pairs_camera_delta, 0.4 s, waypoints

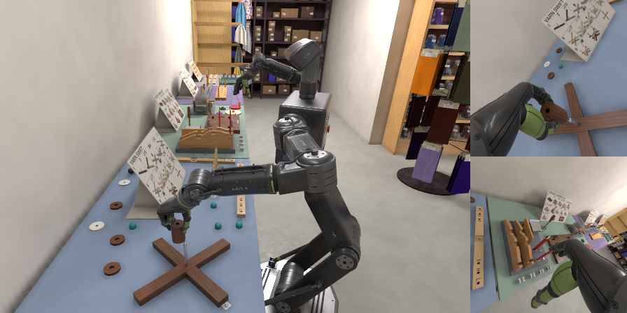R 39 -353 1724, -2 91 42, -69 -31 65, 96, tips 15 -12 123, 21 106 124, 4 106 125, -13 107 122, -28 104 102. L -177 217 923, -2 90 44, 87 23 -44, 33, tips 15 -23 124, 23 -71 125, 5 -69 125, -10 -43 56, -22 -42 51. Base. Camera 772, 1 -91 -42

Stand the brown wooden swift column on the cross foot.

R: rotation rx=-0.1 ry=-0.3 rz=+0.1 thumb thumb_x=+0 thumb_y=+0 thumb_z=+0 | L: position x=+18 y=+3 z=+8 grip=-15 thumb thumb_x=+4 thumb_y=-39 thumb_z=-17 index index_x=-3 index_y=+24 index_z=-8 middle middle_x=+0 middle_y=+21 middle_z=-9 ring ring_x=+0 ring_y=+0 ring_z=+0 little little_x=+0 little_y=+0 little_z=+0
